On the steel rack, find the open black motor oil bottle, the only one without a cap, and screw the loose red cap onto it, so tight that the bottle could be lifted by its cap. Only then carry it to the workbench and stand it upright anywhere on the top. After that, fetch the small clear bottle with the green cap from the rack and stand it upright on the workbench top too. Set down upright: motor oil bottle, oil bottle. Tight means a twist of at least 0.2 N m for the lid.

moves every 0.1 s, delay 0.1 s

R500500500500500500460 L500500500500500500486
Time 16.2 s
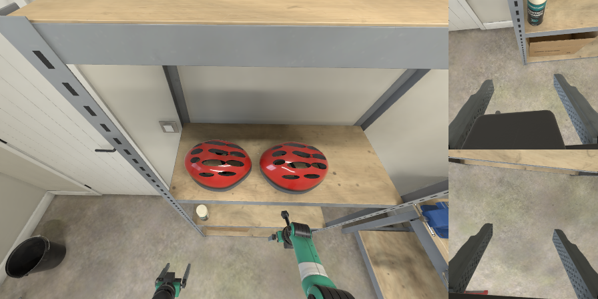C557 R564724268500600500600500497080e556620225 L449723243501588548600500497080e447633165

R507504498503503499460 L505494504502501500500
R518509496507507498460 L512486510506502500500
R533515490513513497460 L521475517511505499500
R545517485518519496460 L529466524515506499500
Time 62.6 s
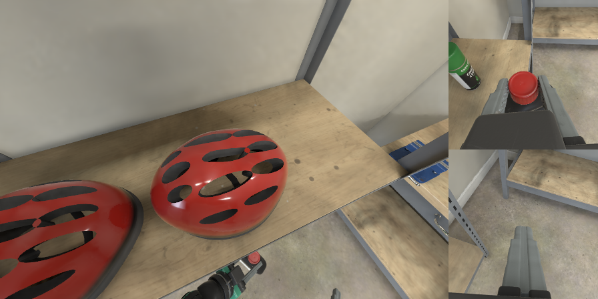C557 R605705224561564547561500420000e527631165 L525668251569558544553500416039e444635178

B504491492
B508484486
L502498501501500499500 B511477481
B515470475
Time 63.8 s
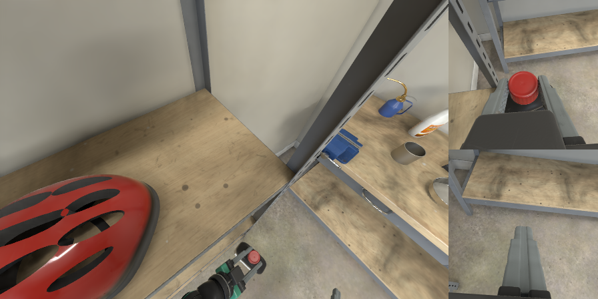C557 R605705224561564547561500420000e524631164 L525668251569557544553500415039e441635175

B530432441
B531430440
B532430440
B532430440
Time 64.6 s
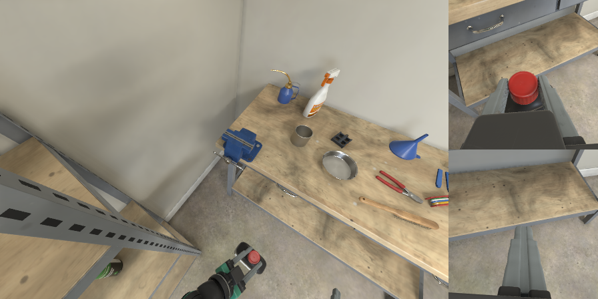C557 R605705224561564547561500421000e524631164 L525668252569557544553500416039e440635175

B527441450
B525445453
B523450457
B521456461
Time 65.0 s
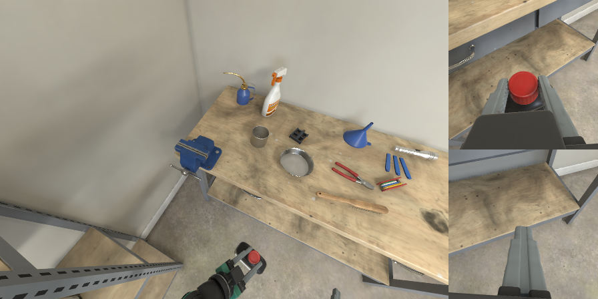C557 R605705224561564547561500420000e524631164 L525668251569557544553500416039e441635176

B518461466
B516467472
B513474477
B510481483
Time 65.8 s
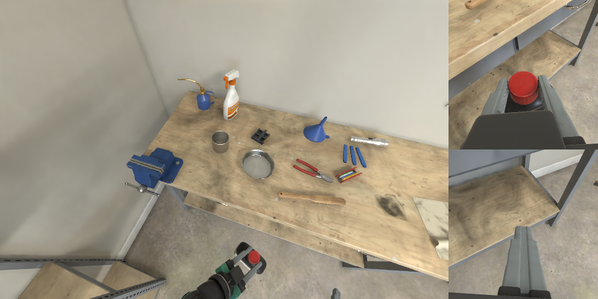C557 R605705224561564547561500420000e527631165 L525668252569557544553500416039e443635178

hold
hold
hold
hold
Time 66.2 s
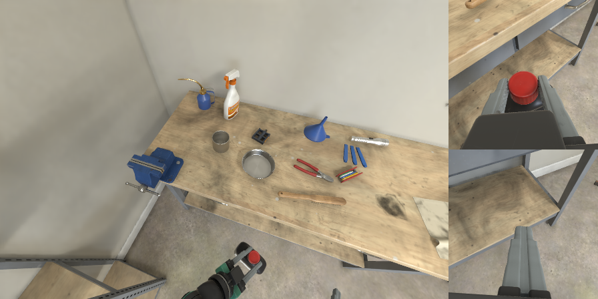C557 R605705224561564547561500420000e527631165 L525668251569557544553500415039e444635178

hold
R500498500 L500496500
R500493500e500493500 L500491500e500493500
R500487500e500486500 L500485500e500486500
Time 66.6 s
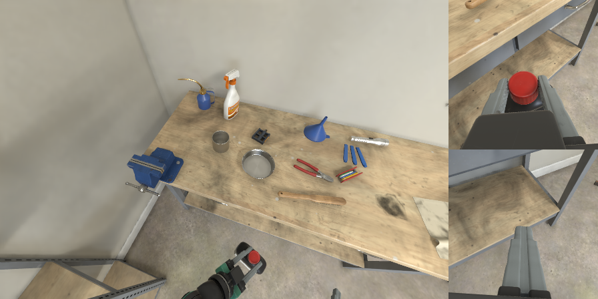C557 R605705224561564547561500420000e527631165 L525668251569557544553500415039e444635178

R500480501e501479500 L500478500e500478500
R500474501e500476500 L500473500e500476500
R500468501e497473498 L499467500e500475500
R500470500e498474499 L499468500e500475500
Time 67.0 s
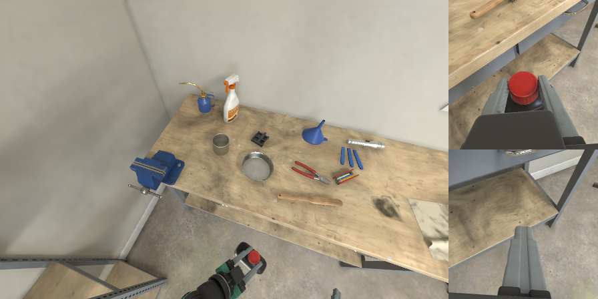C557 R605705224561564547561500420000e527631165 L525668251569557544553500415039e444635178

R500473500e499474500 L499471500e500475500
R500475500e500475500 L500473501e500475500
R500474500e500475500 L500473500e500475500
R500475500e500475500 L500473500e500475500
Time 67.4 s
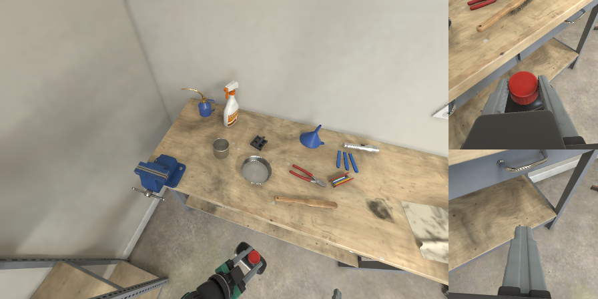C557 R605704224561564547561500420000e526631164 L525666251569557544553500415039e444636178

R500475500e500475500 L500473500e500475500
R500476501e501475501 L500474500e500475500
R501475501e501475500 L500474500e500475500
R500475501e500475500 L500473500e500475500
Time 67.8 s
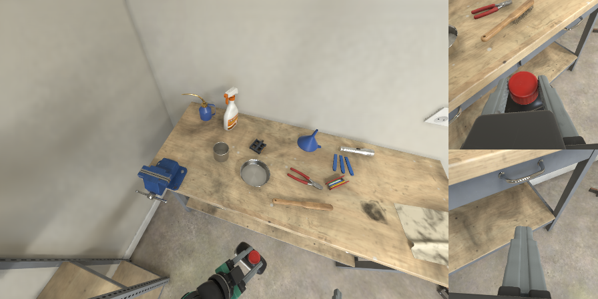C557 R605704224561564547561500420000e526631164 L525666251569557544553500415039e444636178

R500476500e500475500 L500474500e500475500
R500475500e500475500 L500473500e500475500
R500476500e500475500 L500474500e500475500
R500475500e500475500 L500473500e500475500
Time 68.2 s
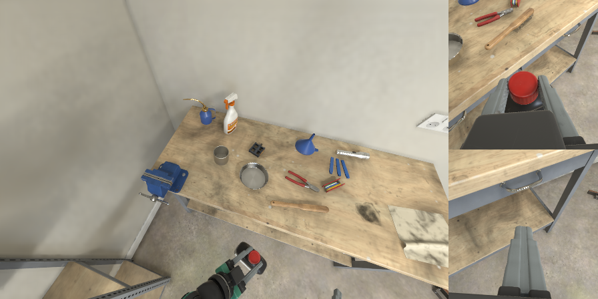C557 R605704224561564547561500420000e526631164 L525666251569557544553500415039e444636178

R500475500e500475500 L500473500e500475500
R500475500e500475500 L499473500e500475500
R500476501e501475501 L499475500e500475500
R500480501e503476502 L500479500e499475499
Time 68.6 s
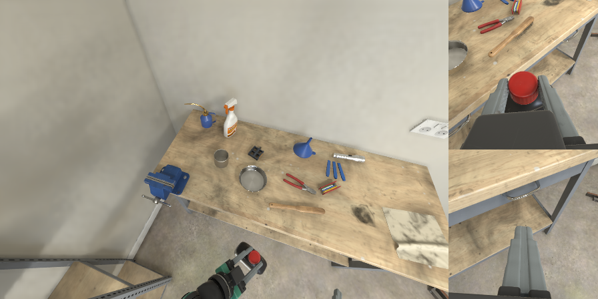C557 R605704223561564547560500420000e526631164 L525666251569557544553500415039e444636178

R500486501e503481502 L500485500e500479499
L500491500
R501497500
hold
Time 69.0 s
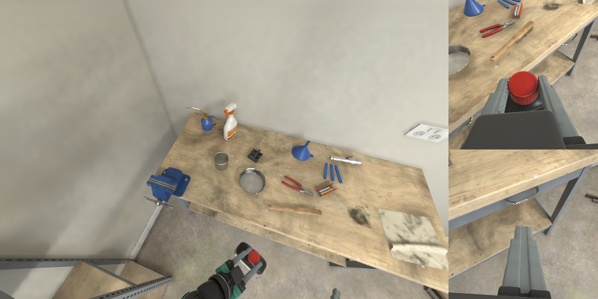C557 R605706224561564547561500420000e527631165 L525668251569557544553500415039e444635178

hold
hold
hold
L494497512500496500500
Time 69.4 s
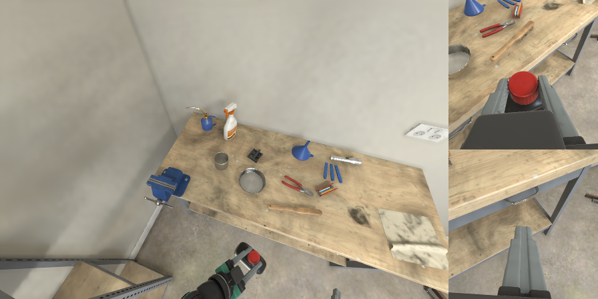C557 R605705223561564547560500420000e527631165 L525668251569557544553500415039e444635178

L487496525500492500500
L478496542501487500500
L473495551501484500500
L470495557501483500500
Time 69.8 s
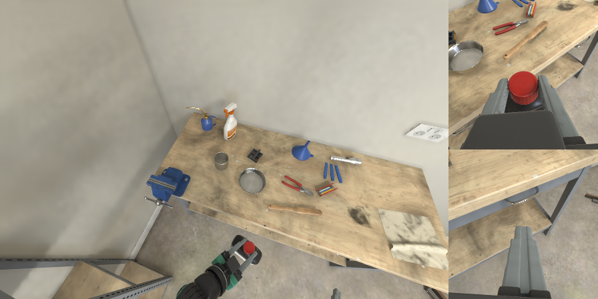C557 R605705224561564547561500420000e527631165 L522668258566558548560500420039e445635179

L469495559501483500500
L468495559501483500500
L468495558501483500500
L468495558500484500500
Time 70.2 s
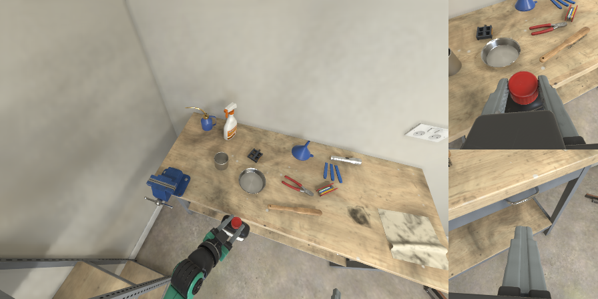C557 R605705224561564547561500420000e527631165 L510667281553557562576500435039e450635187

L469495558500485500500
L469494558501485500500
L469494558501485500500
R500500500 L469494558501485500500
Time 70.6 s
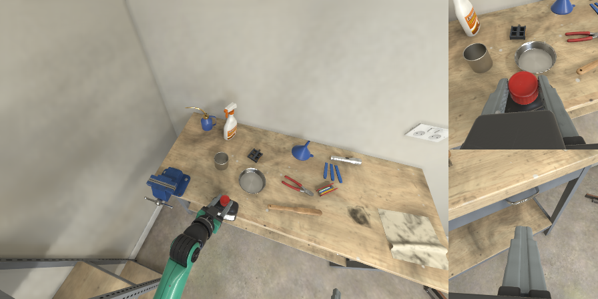C557 R605705224561564547561500420000e527631165 L500666299543558570585500448039e453633199

L469494558500485500500
L470494557501485500500
L471495554501485500500
L474495549501486500500
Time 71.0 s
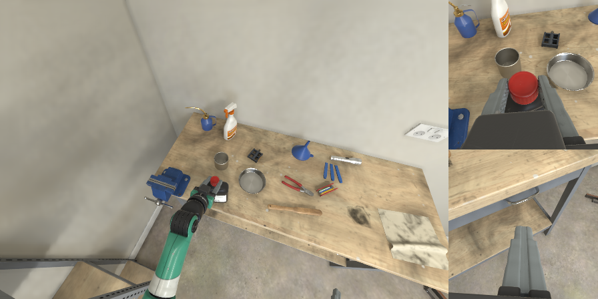C557 R605705224561564547561500420000e527631165 L488665321528557577594500465039e456628213

L478497542500488500500
L485503529500492500500
L492509516
L497509506
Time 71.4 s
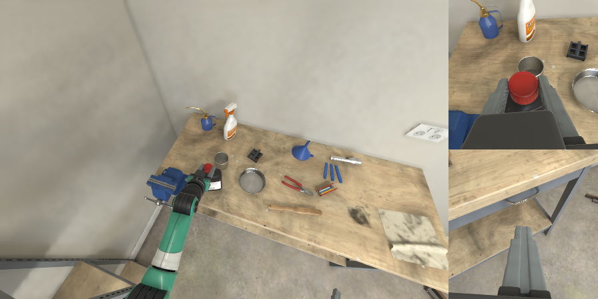C557 R605705224561564547561500420000e527631165 L481665335518557580598500478039e457621226

hold
hold
hold
hold
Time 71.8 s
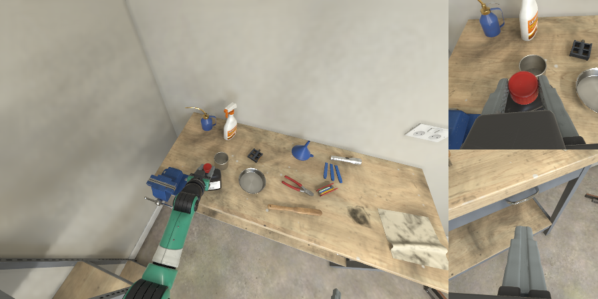C557 R605705223561564547561500420000e527631165 L481667336518558580598500479039e457619228

hold
L500498501
L500498502
hold
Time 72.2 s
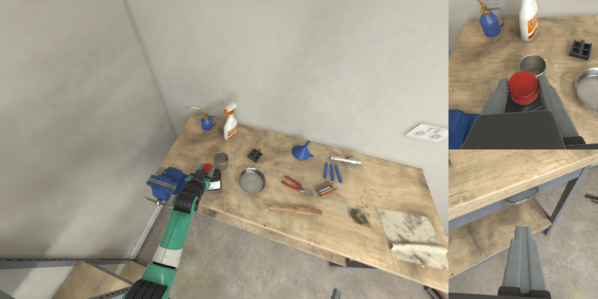C557 R605705223561564547561500420000e527631165 L481667336518558580598500478039e457619228

hold
hold
hold
hold
